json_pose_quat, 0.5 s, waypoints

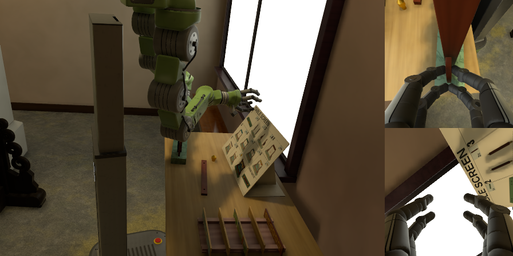R 562 62 349, 99 -4 -13, -8 58 -81, 53, tips 18 -35 146, 18 34 146, -18 35 147, -18 -35 146. L 345 442 90, -17 -49 -85, -94 34 -1, 5, tips 20 10 146, 18 -11 147, -18 -6 146, -18 6 145. Base. Camera -203 -1124 842, 33 84 -43, 94 -33 8
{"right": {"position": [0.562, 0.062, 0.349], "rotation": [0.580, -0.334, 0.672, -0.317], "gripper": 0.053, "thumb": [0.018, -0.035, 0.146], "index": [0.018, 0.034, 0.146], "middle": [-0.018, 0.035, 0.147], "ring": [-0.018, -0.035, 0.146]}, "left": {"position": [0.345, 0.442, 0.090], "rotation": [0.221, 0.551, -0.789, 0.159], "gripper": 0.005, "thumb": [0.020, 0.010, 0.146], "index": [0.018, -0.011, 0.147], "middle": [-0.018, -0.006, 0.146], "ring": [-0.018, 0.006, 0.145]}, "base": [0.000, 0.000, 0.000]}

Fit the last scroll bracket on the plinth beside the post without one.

{"left": {"position": [0.345, 0.442, 0.088], "rotation": [0.220, 0.552, -0.789, 0.157], "gripper": 0.019, "thumb": [0.019, 0.018, 0.146], "index": [0.018, -0.017, 0.147], "middle": [-0.018, -0.016, 0.146], "ring": [-0.018, 0.015, 0.146]}}
